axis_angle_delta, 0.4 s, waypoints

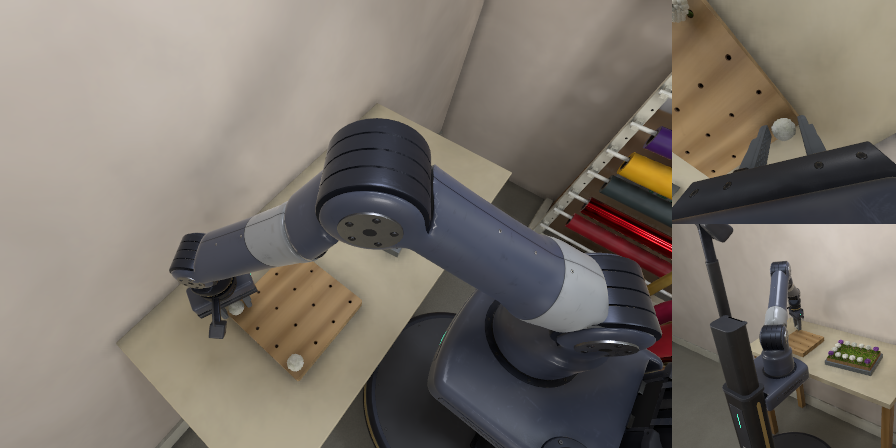R 537 286 59, 0 0 -100, 38 92 0, 41. Base. Camera 228 332 770, 33 -40 -86, -78 -63 -1

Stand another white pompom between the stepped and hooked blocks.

position: 0.0 0.0 -0.2; gripper: 1.9
base: 0.0 0.0 0.0
